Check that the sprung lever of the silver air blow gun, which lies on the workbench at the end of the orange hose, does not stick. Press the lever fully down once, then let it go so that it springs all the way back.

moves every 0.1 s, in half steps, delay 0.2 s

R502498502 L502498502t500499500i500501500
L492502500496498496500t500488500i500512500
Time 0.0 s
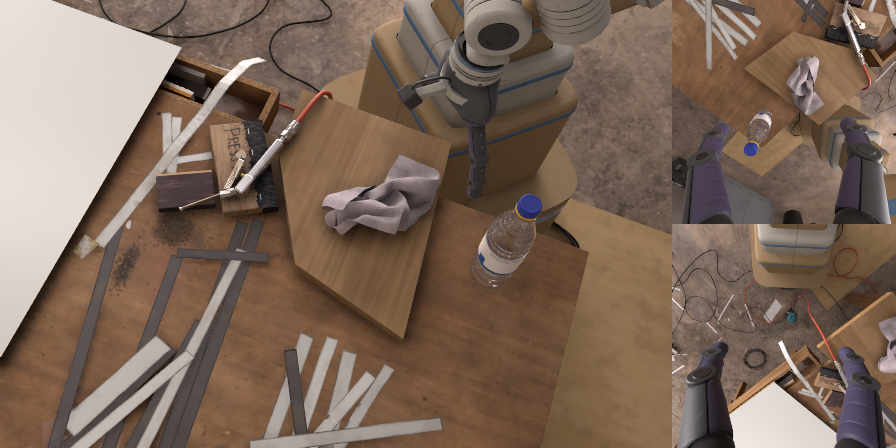C561 R526739509500600500544500410126t500426646i500574647e527661565 L557723402500600500456500590126t500575646i500426647e591655449

L478508497490494492500
L462514495483488485500t500489500i500511500
L450520492477486481500t500493500i500510500
L444522490471484479500t500494500i500511500
L446524490469484481500t500495500i500511500
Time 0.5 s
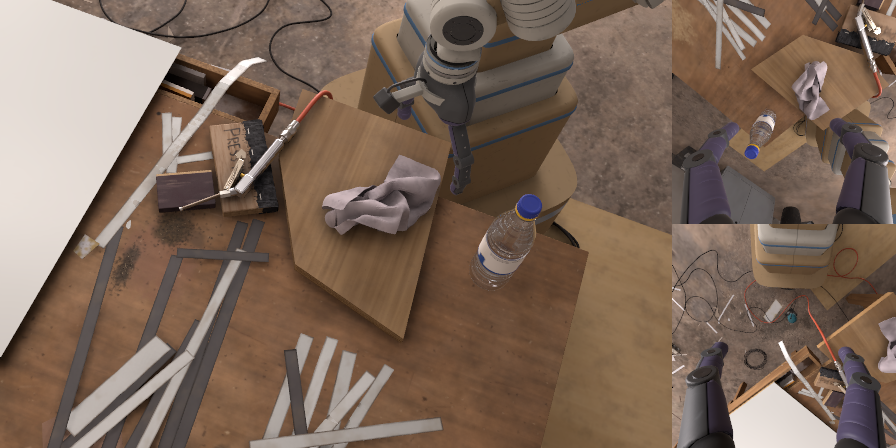C561 R527739509500600500544500410126t500426646i500574647e527661565 L551725400508599492451511586106t500562646i500439647e587657449

L446524490467486481500t500494500i500511500
L448524490467488483500t500493500i500511500
L448526492467490485500t500493500i500511500
L448528492464492487500t500492500i500510500
L444530494462490489500t500492500i500505500
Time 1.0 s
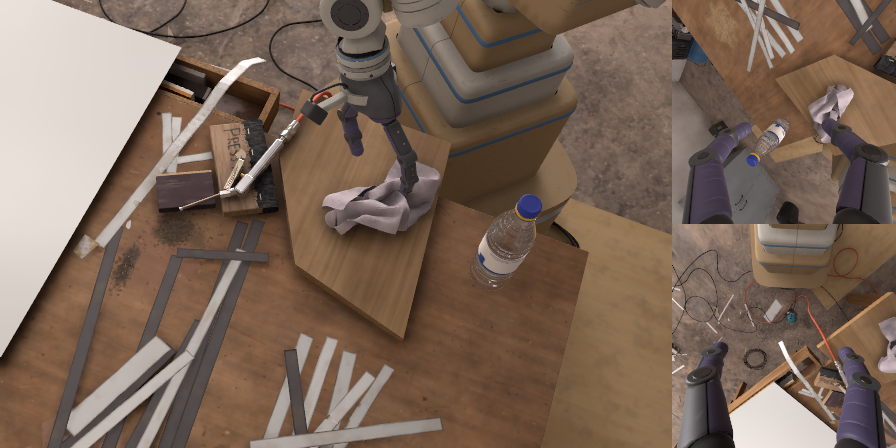C561 R526739509500600500544500410126t500426646i500574647e527661565 L537732396528590468445543572080t500552647i500455647e574671450

L438534498462490493500t500492500i500503500
L430540503468496505500t500492500
L424544509477504517500t500500499i500507499
L421538513487514526500t500489498i500523495
L425530517493520530500t500493499i500509499
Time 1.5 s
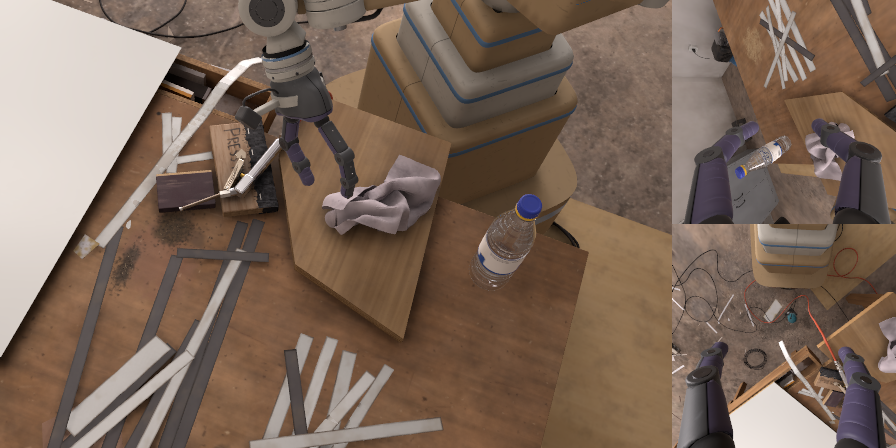C561 R526739509500600500544500410126t500426646i500574647e527661565 L520741395535577446442563552061t500540646i500462647e563693450

L439524532501520534500t500498501i500494501e498496504
L458522552513512534500t500504501e500478504
L476522565523502533500e502470512
L487520570527494531500e501472514
L493516574529490527500
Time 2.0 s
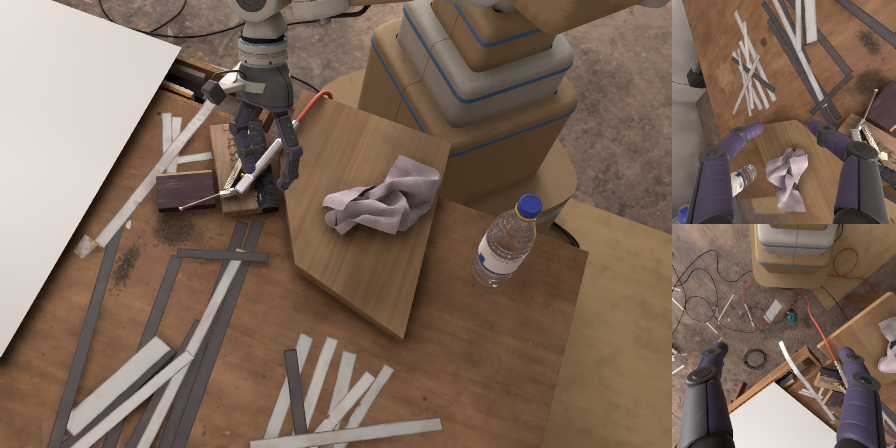C561 R526739509500600500544500410126t500426646i500574647e527661565 L502749404507583444434546559055t500537646i500466647e561699451

L497512574531486525500
L499512576531484523500
L499512578531482521500e499490518
L502510568527484517500e497498514
L504508554524488511500e498502504
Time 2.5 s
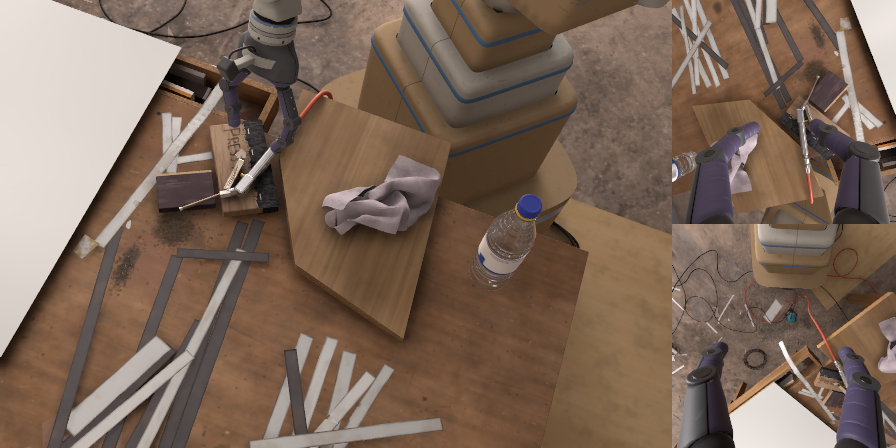C561 R526739509500600500544500410126t500426646i500574647e527661565 L498754423491593465420514558058t500538646i500463647e561692457

L507504532516492507500e500504496
L508500512e500504492
Le500502496
L508498500
hold
